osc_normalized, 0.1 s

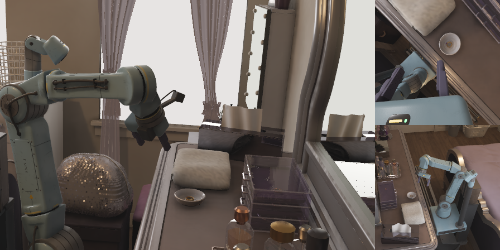R 332 5 155, 33 43 -84, 85 -52 7, 72. Base. Camera 438 -1130 537, -4 96 -27, 100 6 6

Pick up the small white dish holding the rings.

[0.006, -0.011, -0.011, 0.012, 0.010, -0.028, -1.00, 0.000, 0.000, 0.000]
